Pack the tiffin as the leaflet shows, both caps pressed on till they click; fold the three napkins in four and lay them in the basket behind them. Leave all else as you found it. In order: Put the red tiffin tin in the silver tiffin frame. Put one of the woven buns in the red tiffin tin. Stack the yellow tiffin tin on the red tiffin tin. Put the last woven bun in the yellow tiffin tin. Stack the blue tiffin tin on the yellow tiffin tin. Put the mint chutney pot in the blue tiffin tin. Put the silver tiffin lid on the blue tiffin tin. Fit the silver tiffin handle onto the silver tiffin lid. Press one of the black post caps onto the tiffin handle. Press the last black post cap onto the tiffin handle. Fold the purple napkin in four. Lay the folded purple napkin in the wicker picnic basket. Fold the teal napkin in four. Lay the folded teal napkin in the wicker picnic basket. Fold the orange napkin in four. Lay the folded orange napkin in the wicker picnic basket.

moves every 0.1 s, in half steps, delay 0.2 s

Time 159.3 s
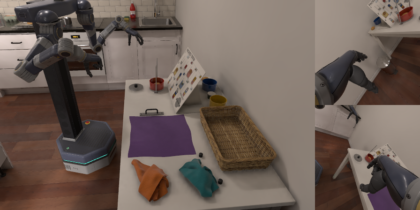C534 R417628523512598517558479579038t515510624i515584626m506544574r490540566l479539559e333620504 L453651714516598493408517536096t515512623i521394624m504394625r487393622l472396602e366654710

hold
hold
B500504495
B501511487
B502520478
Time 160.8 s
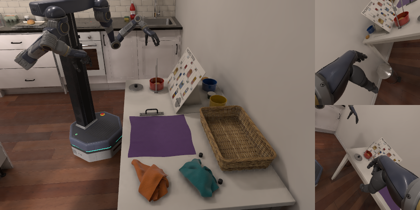C534 R396628541517598512581479555038t515510624i515584626m506544574r490540566l479539559e310620550 L491650709513598489425517564096t515512623i521394624m504394625r487393622l472396602e409654735

B509569422
B508569423
B508567425
B508564428
B507561432
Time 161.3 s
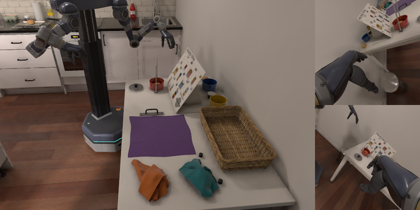C534 R384628562520598507593479529038t515510624i515584626m506544574r490540566l479539559e304620596 L524650696509598485447517583096t515512623i521394624m504394625r487393622l472396602e452654744

B506556437
B505551443
B505545449
B504538457
B503531465
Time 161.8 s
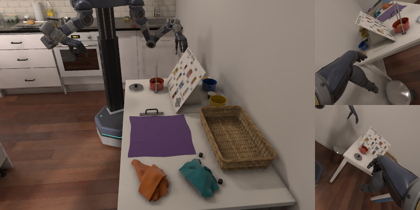C534 R379628583521598502598479505038t515510624i515584626m506544574r490540566l479539559e310620635 L548651677505598483469517594096t515512623i521394624m504394625r487393622l472396602e490654741

B501524474
B501516483
B500507492
hold
hold
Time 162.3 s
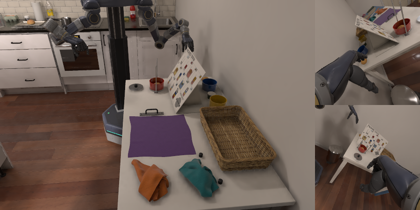C534 R378628593521598499598479493038t515510624i515584626m506544574r490540566l479539559e316620653 L558651666503598483481517597096t515512623i521394624m504394625r487393622l472396602e508654736

hold
hold
hold
E503500
E522502
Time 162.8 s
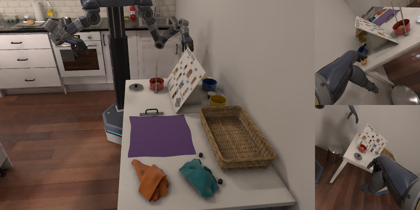C534 R377628593521598499598479493038t515510624i515584626m506544574r490540566l479539559e316620654 L557650665503598483481517597096t515512623i521394624m504394625r487393622l472396602e508654736

E554504
E588506
E614507
E624508
E616508
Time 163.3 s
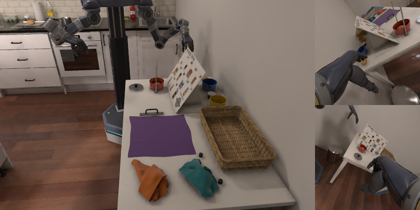C534 R377628593521598499598479493038t515510624i515584626m506544574r490540566l479539559e316620653 L557650665503598483481517597096t515512623i521394624m504394625r487393622l472396602e508654736

E592506
E557504
hold
hold
hold
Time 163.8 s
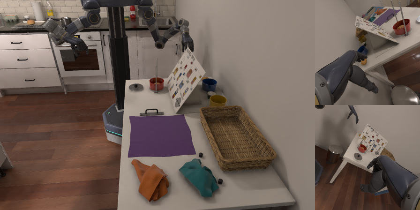C534 R377628593521598499598479493038t515510624i515584626m506544574r490540566l479539559e316620654 L557650665503598483481517597096t515512623i521394624m504394625r487393622l472396602e508654736

hold
hold
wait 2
R500508503e500510500 L500508503e500510500
R500524503e500524500 L500524503e500524500
R499538501e500538500 L499540501e499538499
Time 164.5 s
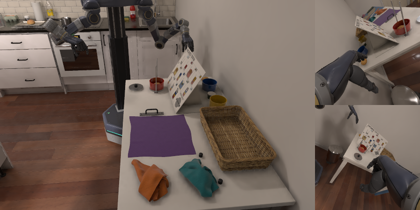C534 R377628593521598499598479493038t515510624i515584626m506544574r490540566l479539559e316620654 L557650665503598483481517597096t515512623i521394624m504394625r487393622l472396602e508654736

R499548501e501546501 L499548501e494546497
R500550503e501548501 L499548501e496546498
R500546503e501546501 L500546503e497544500
R500540503e501542499 L500542503e500542500
R500538503e500540497 L501538501e503540500
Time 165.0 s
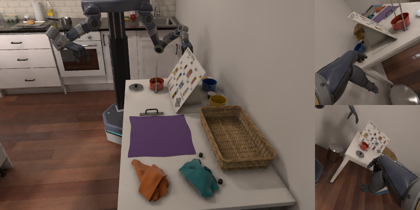C534 R377640593521598499598479493038t515510624i515584626m506544574r490540566l479539559e316630654 L557662665503598483481517597096t515512623i521394624m504394625r487393622l472396602e507664736

R500530503e499534496 L501530501e510536502
R499516501e497520494 L499516501e511524503
L499504501
hold
L500500503
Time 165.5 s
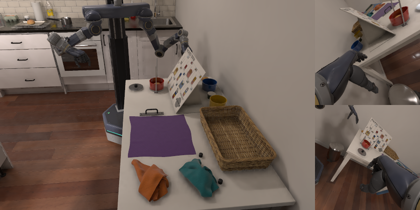C534 R377648593521598499598479493038t515510624i515584626m506544574r490540566l479539559e316640654 L557670665503598483481517597096t515512623i521394624m504394625r487393622l472396602e508674736

hold
R501500501
Lt500502500i500497499m500499500
Lt500508496i500490495m500494497r500497499l500499499
Lt500516491i500483489m500487492r500492495l499494496
Lt501519487i500480485m500480486r500482488l498487490
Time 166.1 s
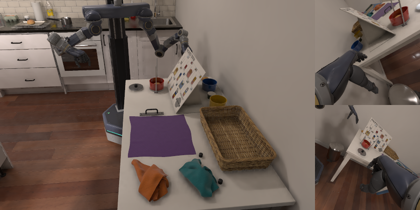C534 R377648593521598499598479493038t515510624i515584626m506544574r490540566l479539559e316640653 L557670665503598483481517597096t515513622i521393624m504393625r487393622l472396602e508674736

Lt502516488m500486489r500481486l498484486
Lt499509492i500491492m500491493l498485485
Lt498504496m500494495r500493494l499491490
Lt497501498r500497497
Lt500500499i500501500m500498499r500499499
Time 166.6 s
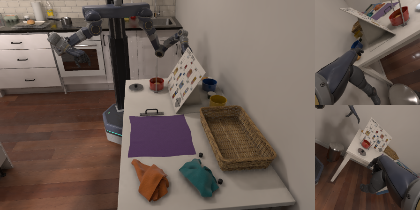C534 R377648593521598499598479493038t515510624i515584626m506544574r490540566l479539559e316640653 L557670665503598483481517597096t516535608i521371608m504373611r487372607l470379589e508674736

L503498506t501500500
L507494513499498499500t501499501i500502502m500502502r500501501l500499499e497502494
L514488526497494500500t501498501i500501501m500501500r500502502e493506490
L520484539497490500500t500500501m500502501l501502502e495506489
L527480549496488498500t500497504i500504503m500505503r500504504e496506487
